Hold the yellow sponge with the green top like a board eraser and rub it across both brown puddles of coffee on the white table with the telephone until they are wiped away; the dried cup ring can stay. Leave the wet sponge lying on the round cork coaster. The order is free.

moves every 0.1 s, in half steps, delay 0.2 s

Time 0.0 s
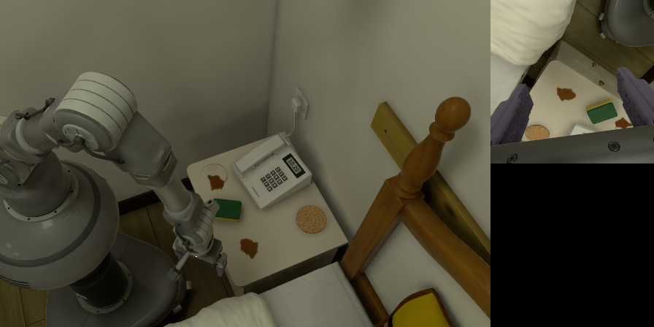C559 R479775343500600500407500538094e448638353

hold
R500504500
R500516500e500516500
R500532500e500534500
R500550500e500550500
R500562500e505560498
R500564500e507562498
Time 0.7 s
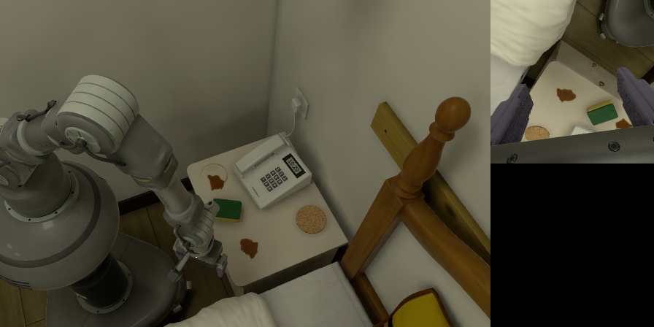C559 R479777343500600500407500538094e449640353

R500558500e503556499
R500552500e500552500
R500550500e498550499
R500550500e498550499
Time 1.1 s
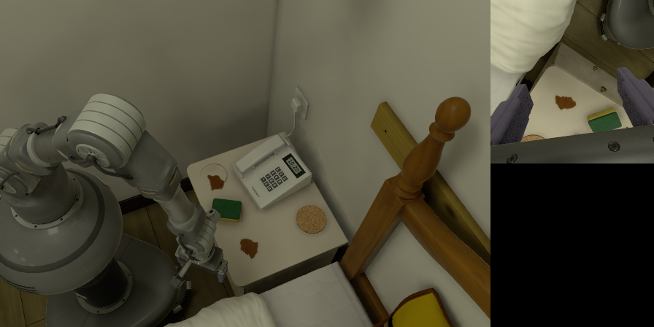C559 R479788343500600500407500538094e450650353

R500548500e497550501
R500542500e495546502
R500528500e492532504
hold
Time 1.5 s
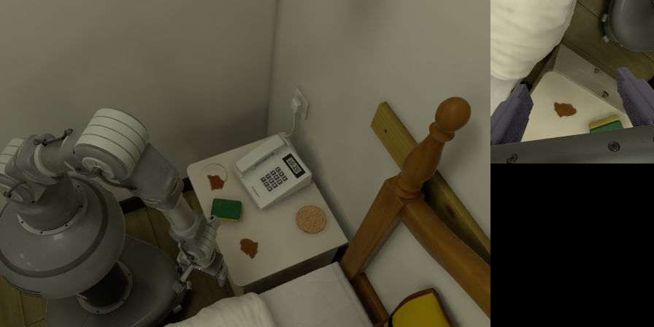C559 R479797343500600500407500538094e449659353

hold
hold
hold
hold
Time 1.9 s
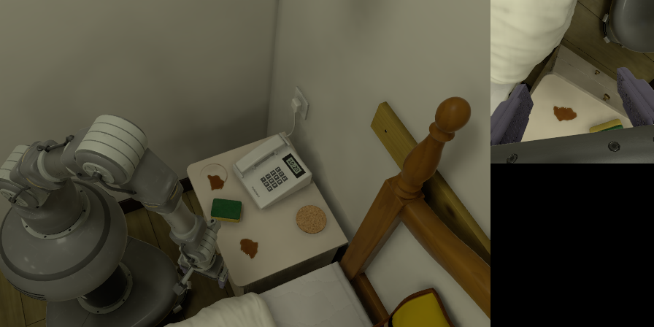C559 R479800343500600500407500538094e448663353

hold
R501508522502512501500
R503516546503524499500
R506528580505542498500
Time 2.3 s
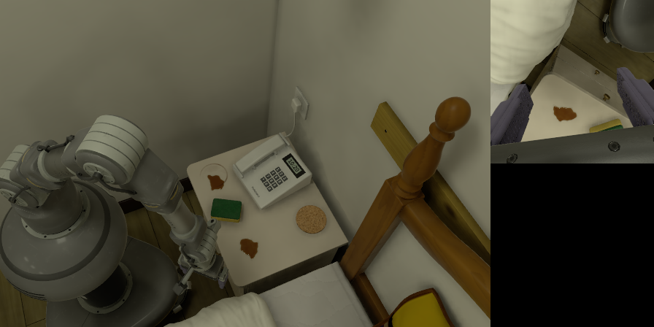C559 R479800343500600500407500538094e448663353

R509536603506556496500
R509542620506566494500
R512544625506568494500
R513544627507568492500
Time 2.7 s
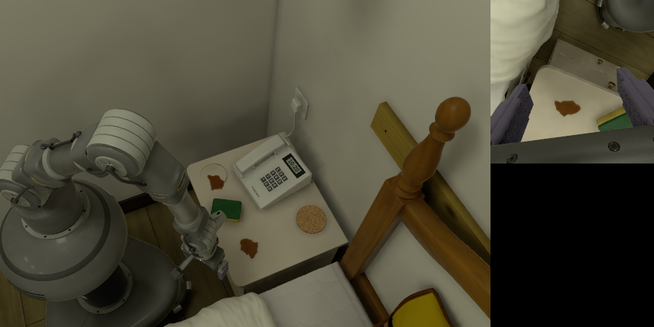C559 R480804354501600502417500556094e452666359

R513544627507568492500
R513544627505568491500
R511546627503568491500
R510548622503566491500
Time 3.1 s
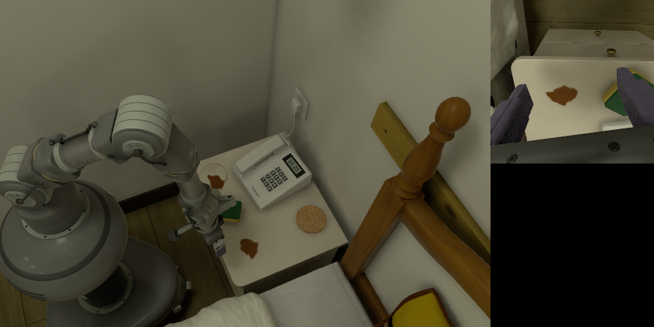C559 R482812375507600504447500585094e459671372

R510550618501564490500
R511546603501556490500
R509542590501548492500e508544579
R507532566500536494500e503534558
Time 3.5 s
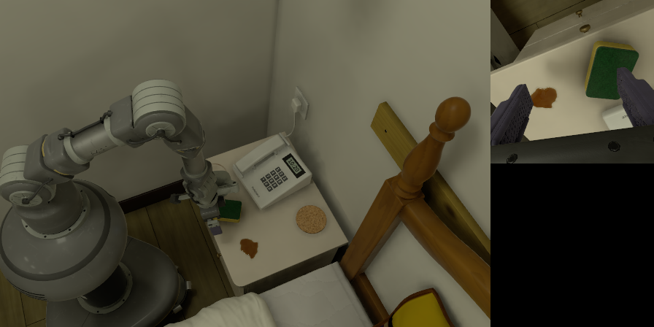C559 R483821396513599502485500599094e463679388

R505524546499526496500
R502512526
R502504511
hold
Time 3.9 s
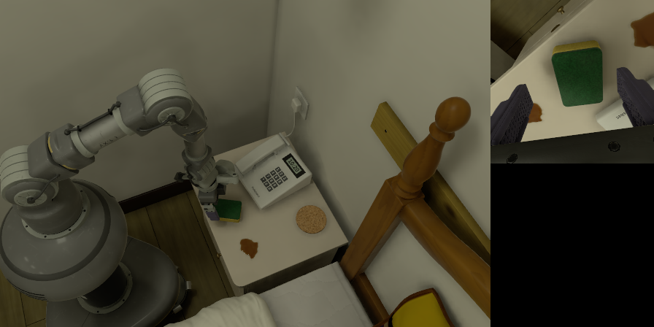C559 R484827410516599498511500599094e463686401

hold
R513516498
R527534497500500500493
R536556493
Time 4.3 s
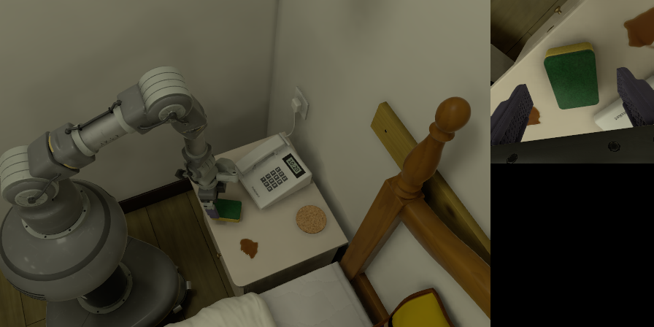C559 R485828411517598498513500599094e463687402

R534564495500500500487
R523560495
R513548498501500498461
R506528500
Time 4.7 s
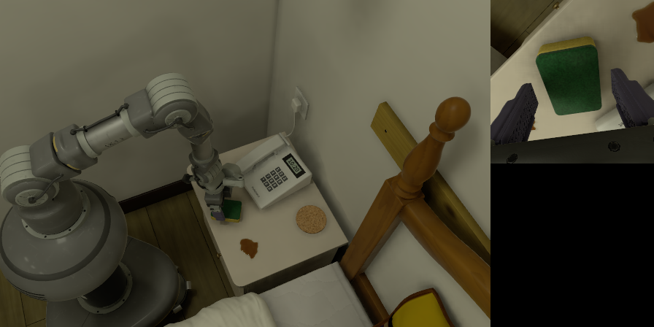C559 R490835410517599497513500599081e466694404

R503512499
hold
R502504501
R502492507500510500500
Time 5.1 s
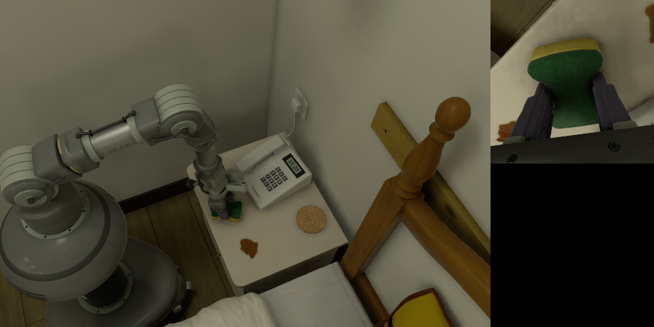C559 R491841410518598498513500599044e468700402

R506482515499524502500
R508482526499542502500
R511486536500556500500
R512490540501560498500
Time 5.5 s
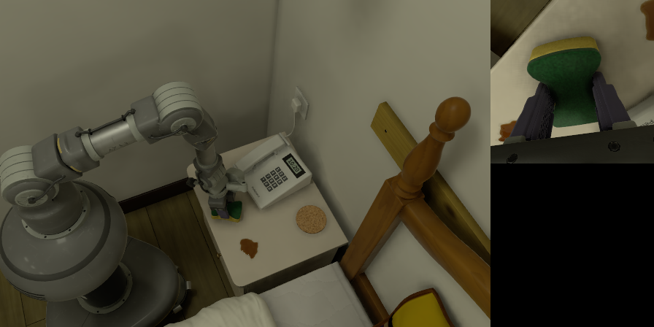C559 R491840411517598497518500598044e467699405

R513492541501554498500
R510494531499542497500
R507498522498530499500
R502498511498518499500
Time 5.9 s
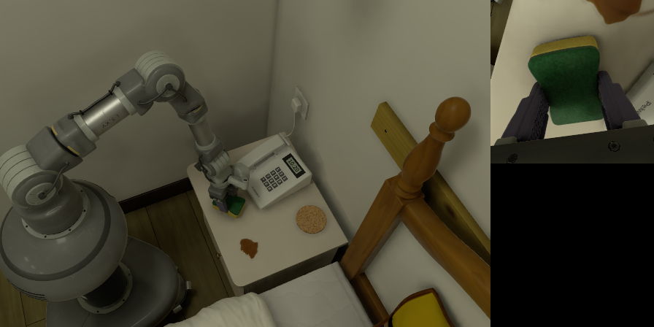C559 R493838417515599492549499587056e453702432

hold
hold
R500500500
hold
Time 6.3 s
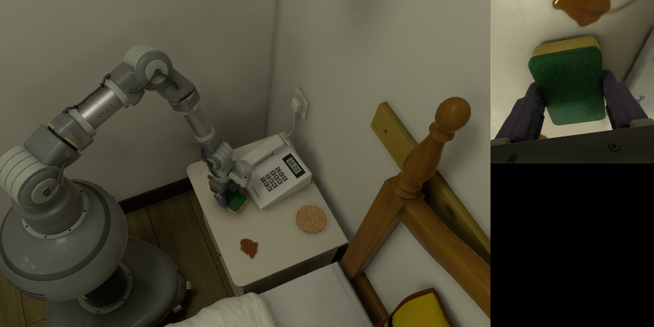C559 R494838420514599490561500579063e447707441

R499502502
R493512508
R485524520
R469528540
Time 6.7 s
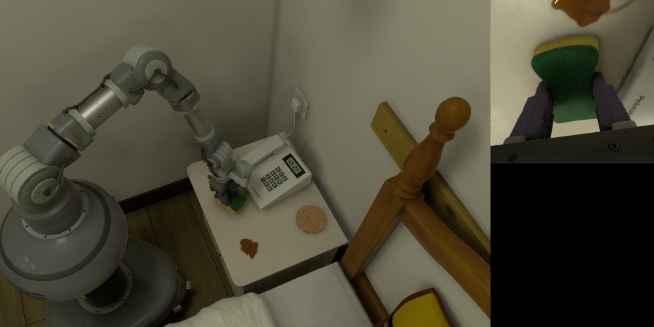C559 R494838420514598490561500579044e446707441

R454524558e458520542
R443518573
R437512578
R440510575
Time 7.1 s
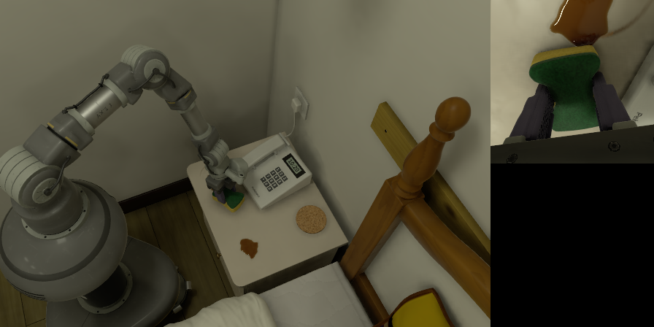C559 R489841426514598489561500579044e440710447

R444508570
R456508561
R470508549
R497508520
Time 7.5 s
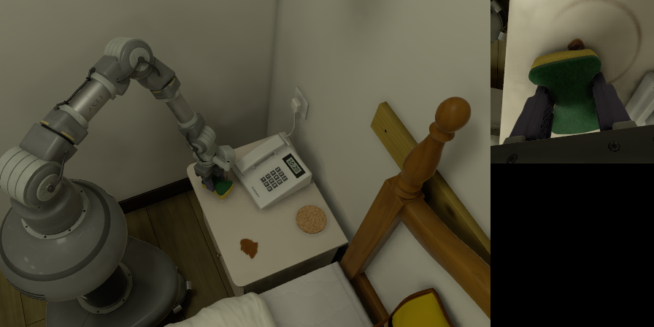C559 R480842438515598489561500579044e430711454

R524508487
R545506454
R560504432
R567490417
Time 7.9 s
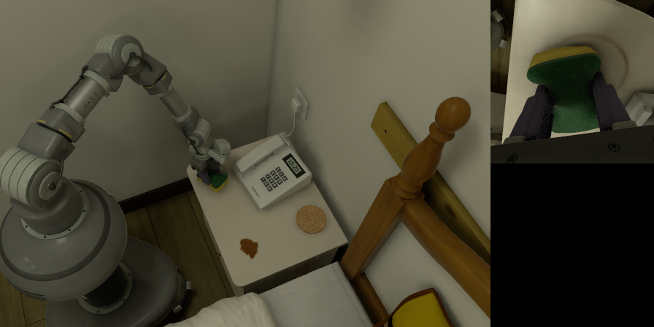C559 R479842441514598489560500580044e428712455

R562478413
R552476410e559476446
R545482406
R539490399
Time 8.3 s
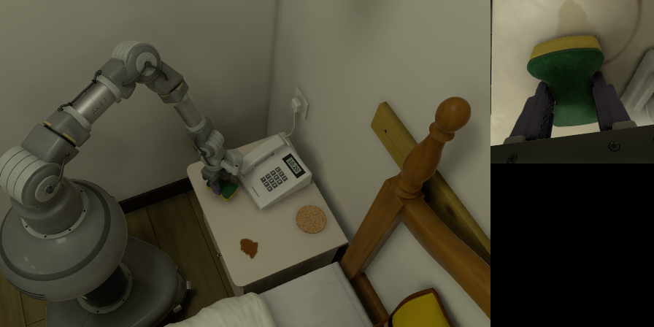C559 R489840430514599490561500580044e440710447

R537494399
R534500397
R533504399
R532520403
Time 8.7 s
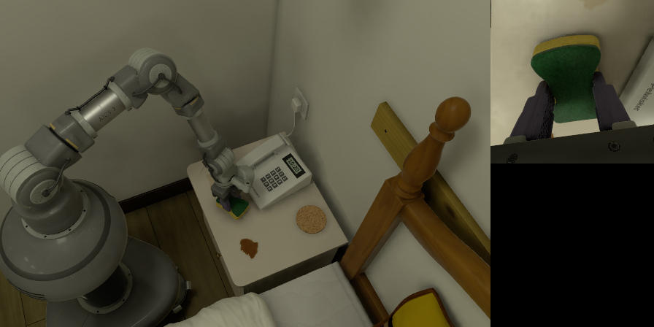C559 R498838411514599490561500580043e454706433

R532530407
R532528407
R536518402
R537510399e532520437
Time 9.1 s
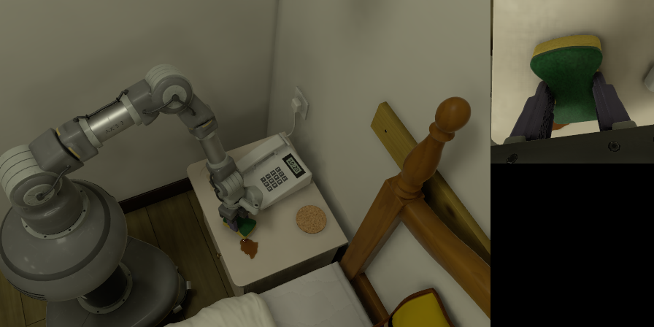C559 R503841395514599490560500580044e463708419

R536508402
R533508418
R529506440
R517506483
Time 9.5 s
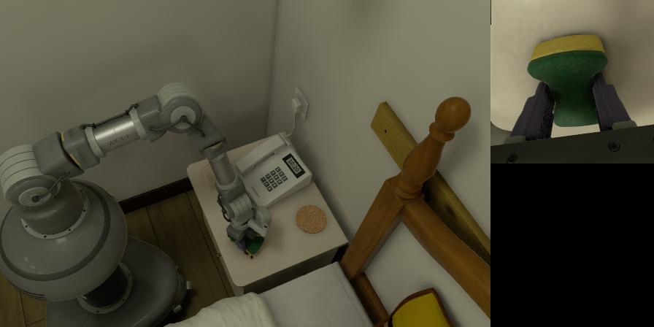C559 R509842381514599490560499580044e468710411

R503506522
R485506562
R475504584
R475492595
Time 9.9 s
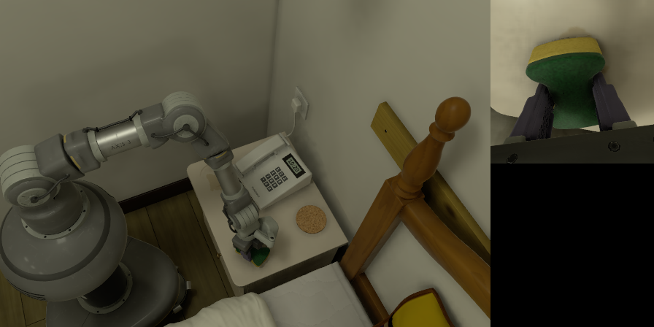C559 R512842376514599490561500580044e469712408

R484478588
R497468569
R504464548
R506472525
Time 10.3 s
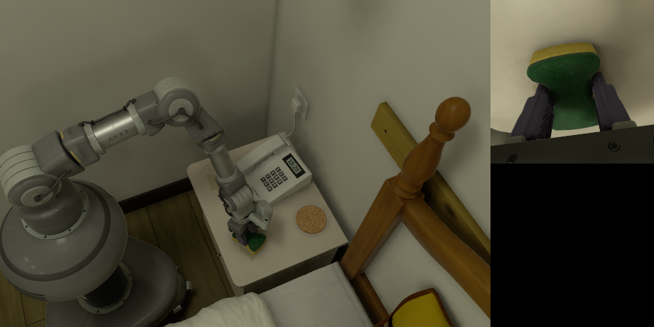C559 R509840389514598489561500580044e464710418

hold
hold
hold
R520498496500498500500
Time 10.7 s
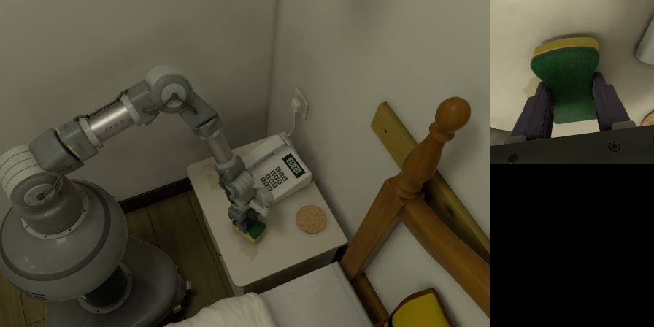C559 R509836395514598489561500580043e460707424

R544496490500496500500
R578494483500492500500
R599492477500490500500
R618490477500488500500e525564471
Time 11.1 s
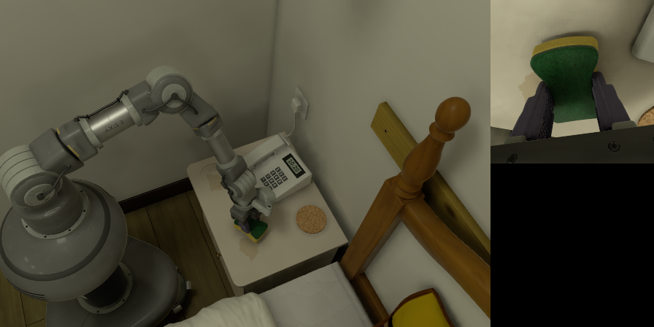C559 R512835395514598490560500580043e460709424

R625490482501488498500e528574463
R626490503501488498500e525576460
R621490529501488498500
R616488551501488498500
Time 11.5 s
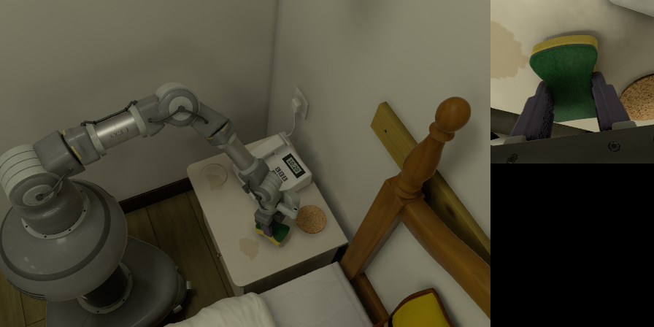C559 R531834391514599490555501584043e464719420

R607492556501488496500
R589506550501490492500
R565522539503492486500
R538534526503496484500
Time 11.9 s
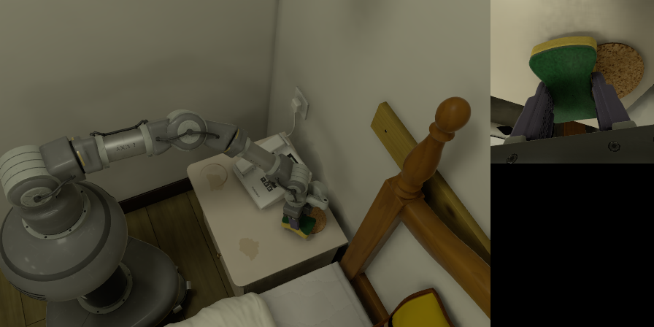C559 R553832399514599491548501588043e469738408

R519536513
R507526505503500492500
hold
hold
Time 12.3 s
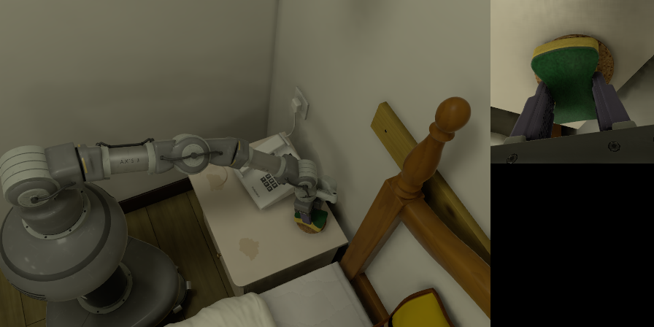C559 R559837403521598492546497589043e469746403

R502504501501500498500
hold
R500502500501500498540
R500502500500500500540
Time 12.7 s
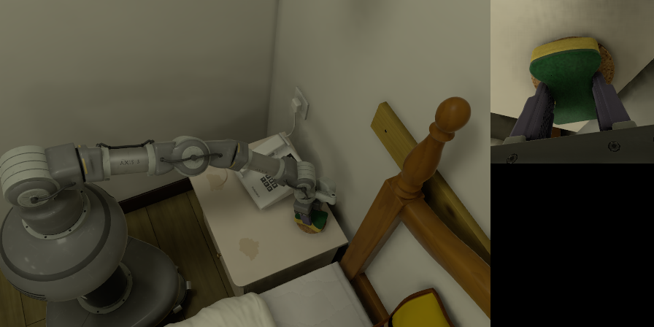C559 R559838404522597493546496589044e469746403

R499498502499500502540
R497484503500500506540
R493462502499500508525
R489432502499500510500
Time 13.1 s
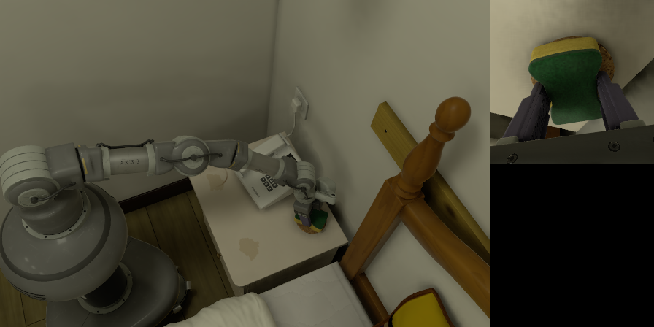C559 R559838404522597493546496589063e469747403

R485410506499500510508
R485400506
R488402504
R490414503
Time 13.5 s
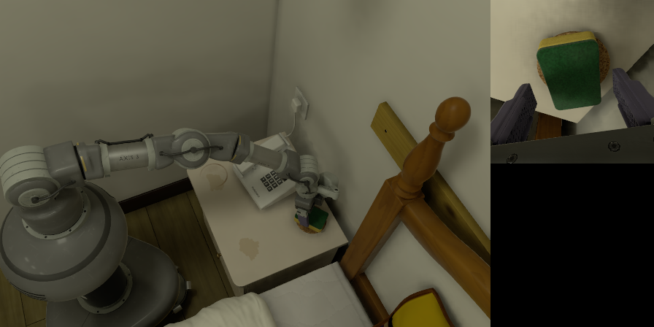C559 R558829404517598492546499589092e470739406

R495430502e493450525
R496456501
hold
hold
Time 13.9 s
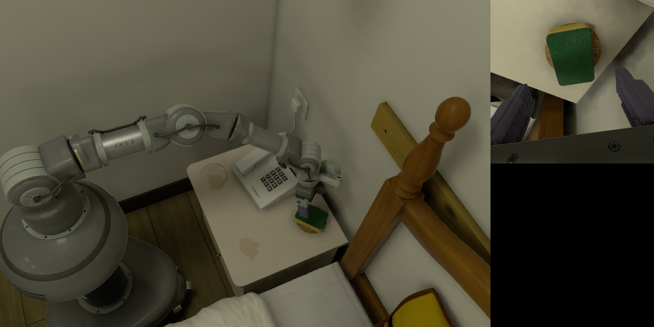C559 R556814405516598492546500589092e468725412

hold
hold
hold
hold
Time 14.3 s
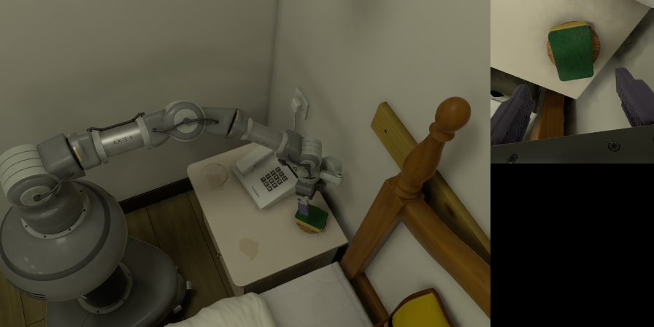C559 R556812405516598492546500589092e468724414

hold
hold
hold
hold
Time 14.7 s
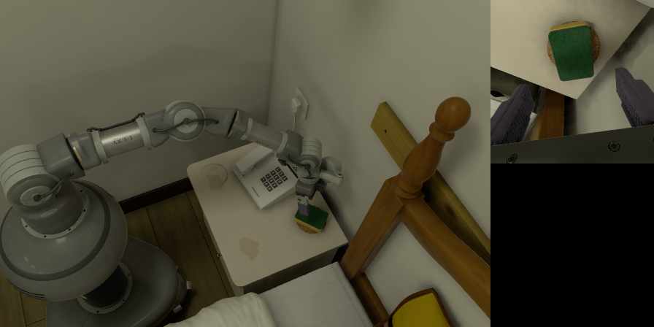C559 R556812405516598492546500589092e468724414

hold
hold
hold
hold
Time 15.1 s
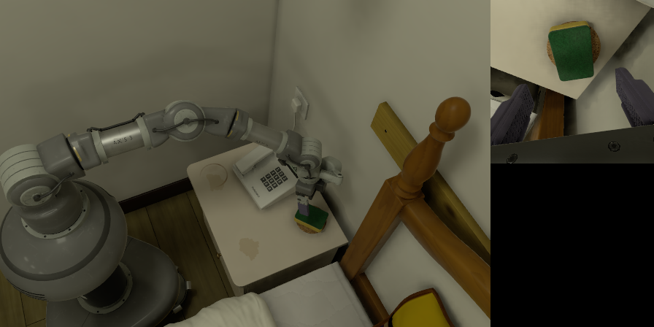C559 R556812405516598492546500589092e468724414

hold
hold
hold
hold
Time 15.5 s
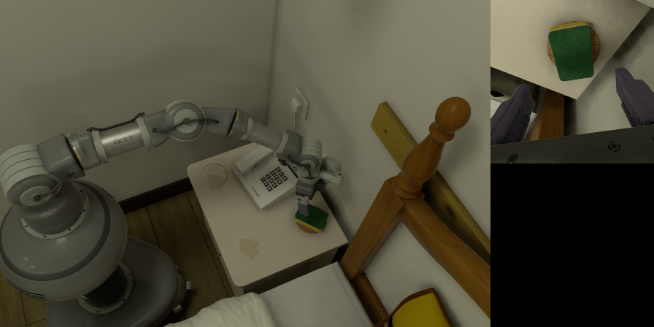C559 R556812405516598492546500589092e468724414

done
